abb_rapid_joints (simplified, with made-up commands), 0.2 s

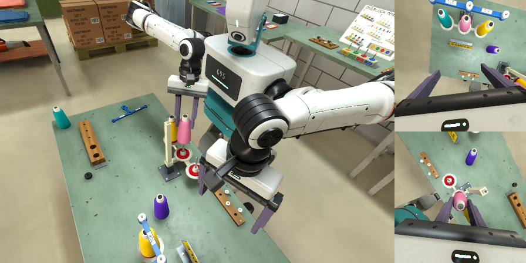R joints 117 14 -88 116 -73 80 53, 317 38 977, 16 15 -98, 77 -64 3, 43. L joints -14 132 20 95 -49 88 -143, 409 390 1048, 0 0 -100, 34 -94 0, 128. Torso joints 275. Base. Camera 610 525 1499, -42 -58 -70, -84 53 6
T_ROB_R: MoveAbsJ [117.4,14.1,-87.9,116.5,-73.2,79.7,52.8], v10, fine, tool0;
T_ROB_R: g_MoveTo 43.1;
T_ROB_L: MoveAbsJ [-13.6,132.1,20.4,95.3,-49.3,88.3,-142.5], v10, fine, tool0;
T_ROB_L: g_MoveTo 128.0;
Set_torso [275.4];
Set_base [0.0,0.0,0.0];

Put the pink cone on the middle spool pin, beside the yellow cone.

T_ROB_R: MoveAbsJ [116.0,13.8,-89.5,117.5,-75.4,78.2,53.8], v100, fine, tool0;
T_ROB_R: g_MoveTo 33.1;
